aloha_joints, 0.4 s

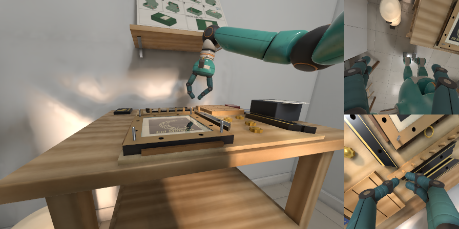R joints 88 68 -31 79 85 -103 -21, 606 -320 891, 8 18 -98, 64 74 19, 12, tips 0 -14 143, 12 16 145, -12 16 145. L joints 149 83 -76 120 -50 104 -15, 359 192 1069, 0 0 -100, 0 -100 0, 126, tips 0 75 145, 12 -74 147, -12 -74 147. Torso joints 352. Base. Camera 178 -35 925, 91 -36 -22, -37 -93 0
[2.606, 1.451, -1.326, 2.092, -0.871, 1.809, -0.266, 1.00, 0.000, 0.075, 0.145, 0.012, -0.074, 0.147, -0.012, -0.074, 0.147, 1.538, 1.180, -0.534, 1.377, 1.475, -1.804, -0.366, 0.10, 0.000, -0.014, 0.143, 0.012, 0.016, 0.145, -0.012, 0.016, 0.145, 0.352, 0.000, 0.000, 0.000]

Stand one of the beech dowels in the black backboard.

[2.608, 1.451, -1.325, 2.091, -0.870, 1.811, -0.265, 1.00, 0.000, 0.075, 0.145, 0.012, -0.074, 0.147, -0.012, -0.074, 0.147, 1.666, 1.169, -0.813, 1.270, 1.432, -1.799, -0.159, 0.16, 0.000, -0.019, 0.145, 0.012, 0.018, 0.146, -0.012, 0.018, 0.146, 0.351, 0.000, 0.000, 0.000]
